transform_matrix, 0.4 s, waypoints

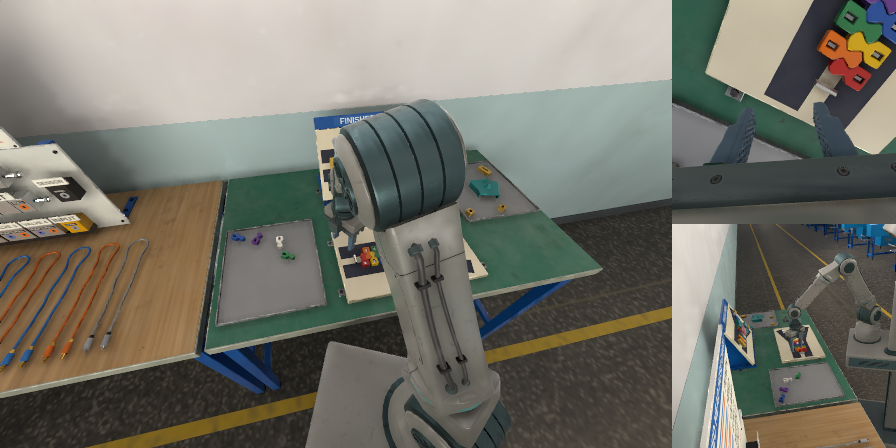R 446 238 81, 0 0 -100, -54 -84 0, 53. Base. Head 12 49. Camera 0 166 668, 65 14 -75, 21 -98 0
matrix: 0.840 -0.543 -0.004 0.446 -0.543 -0.840 -0.003 0.238 -0.001 0.004 -1.000 0.081; gripper: 0.053
base: 0.000 0.000 0.000
head: 0.209 0.850

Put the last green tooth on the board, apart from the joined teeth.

matrix: 0.996 -0.085 -0.003 0.404 -0.085 -0.996 0.000 0.394 -0.003 0.000 -1.000 0.060
